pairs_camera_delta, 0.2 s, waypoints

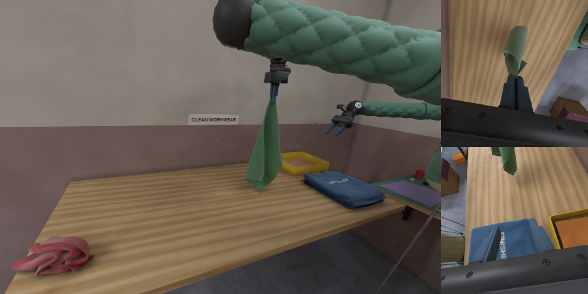R 655 -82 1151, -69 71 -9, -40 -28 87, 49. L 247 -225 930, -7 95 29, 44 29 -85, 3. Base. Camera 531, 7 -96 -28

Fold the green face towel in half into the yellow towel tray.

R: position x=+0 y=+0 z=+0 | L: position x=+43 y=-1 z=+12 rotation rx=-0.5 ry=+1.5 rz=+0.1 grip=-1 | base forward=+0 left=+0 turn_left=+0.0
